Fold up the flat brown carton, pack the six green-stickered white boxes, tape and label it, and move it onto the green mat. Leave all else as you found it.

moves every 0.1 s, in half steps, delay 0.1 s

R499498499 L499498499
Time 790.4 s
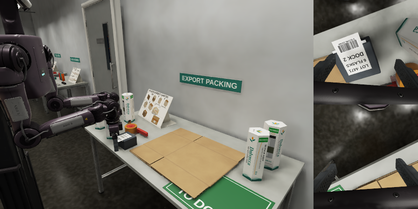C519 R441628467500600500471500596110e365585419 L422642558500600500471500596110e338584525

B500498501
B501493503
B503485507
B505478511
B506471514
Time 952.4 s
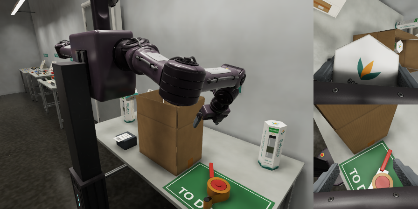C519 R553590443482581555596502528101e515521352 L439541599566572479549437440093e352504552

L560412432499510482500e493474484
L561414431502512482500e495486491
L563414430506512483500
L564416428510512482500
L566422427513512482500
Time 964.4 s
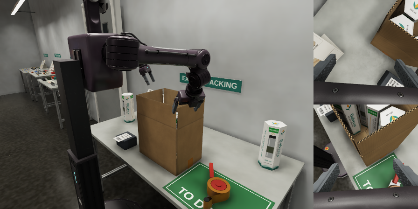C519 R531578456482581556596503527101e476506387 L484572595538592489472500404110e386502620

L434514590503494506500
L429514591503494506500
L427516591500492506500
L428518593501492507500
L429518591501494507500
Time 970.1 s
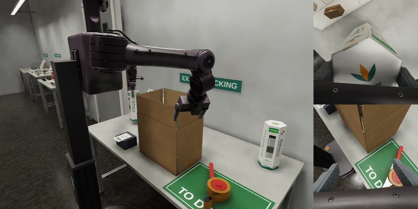C519 R531578422489581557599503516101e467506356 L450612649500600500497500400093e402512600

B480462467
B486474477
B493487489
hold
hold
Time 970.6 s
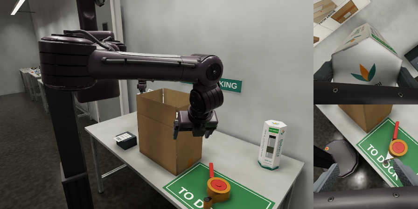C519 R528578395494581558600503507101e460506338 L467611627500600500488500401093e415513586

hold
hold
hold
hold
hold
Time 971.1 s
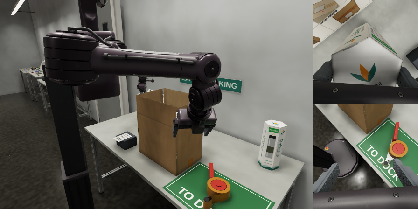C519 R528578396494581558600503507101e460506339 L467612629500600500488500401093e413513586

hold
hold
L513458488503498492500
L531418471505494482500
L545396457502490473500
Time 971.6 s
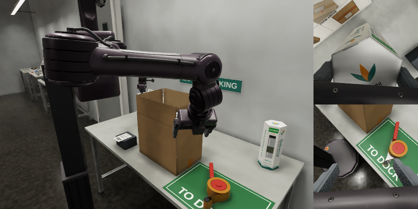C519 R528578397494581558600503507101e460506339 L470606627504600502490502401093e407510587

L552396448498486469500
L561394445497484465500
L562396444497484467500
R500500500 L560400441495486469500
L557400435494488470500
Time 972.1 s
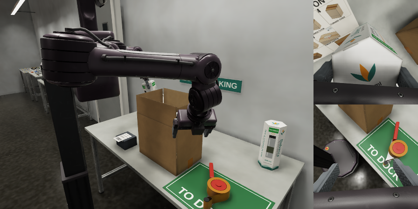C519 R528578396494581558600503507101e460506339 L485579613532595503504502400093e393506586

L553400431494488470500
L549402426494488473500
L545406422492490474500
L545408419492490474500e500482497
L542412414491490479500e506480500
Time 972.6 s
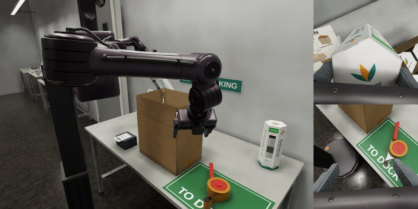C519 R528578396494581558600503507101e460506339 L500553593555584503515493401093e389504585

L538414409491490481500
L532420406491492484500
L528422402491492484500
L523426396490492487500
L517432393490490493500
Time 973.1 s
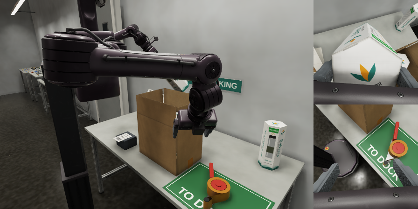C519 R528578396494581558600503507101e460506339 L510531568566575502523482404093e397498585

L512440390489490497500
L508446386490490498500e560440488
L502452383490490501500e555412470
L494456382490488507500e549392453
L485466382491484511500e543382435
